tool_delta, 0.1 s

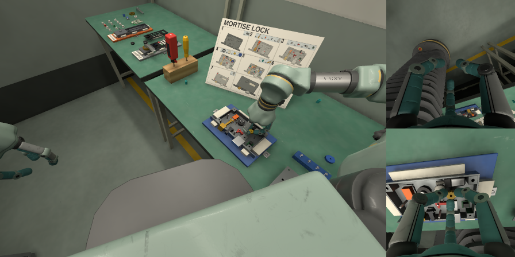R 237 497 337, 1 100 2, 4 2 -100, 16, tips 0 -15 147, 15 8 147, -14 7 147. L -411 367 146, 0 100 0, -59 0 81, 41, tips 0 21 147, 18 -11 147, -37 -22 146. Base. Camera 537, 0 82 57, 100 0 0

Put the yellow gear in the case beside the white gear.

R500500500500500500498i498499499m501499500 L500500500500500500499t500500500i501500500m500500500 B500500500
